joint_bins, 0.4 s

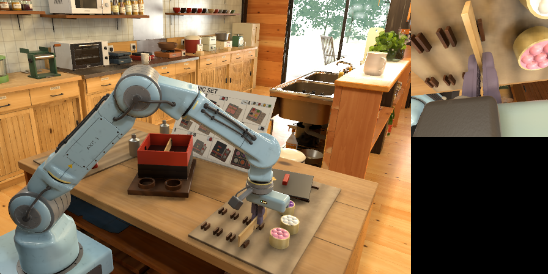R joints 60 37 9 89 -24 65 -66, 387 -455 50, 0 0 -100, 0 -100 0, 4. Torso joints 402. Base. Camera -310 -752 563, 78 52 -36, 56 -83 2

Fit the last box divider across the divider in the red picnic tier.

117 106 125 119 124 170 137 0 128 128 128 128
